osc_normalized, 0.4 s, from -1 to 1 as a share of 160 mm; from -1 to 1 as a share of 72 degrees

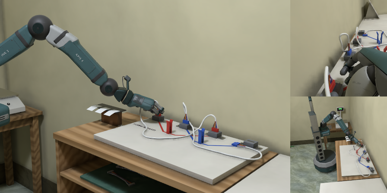R 430 -634 60, 72 -25 -64, -30 -95 3, 25, tips 16 19 107, 16 74 107, 7 43 74. Base. Camera -1012 -1205 505, 89 39 -24, 40 -92 2

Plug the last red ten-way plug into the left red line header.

[-0.255, 0.254, 0.414, -0.041, 0.100, 0.045, 0.49, 0.003, 0.007, 0.000, 0.000, 0.000, 0.000, 0.000, 0.000, 0.000, 0.000, 0.000, 0.000]
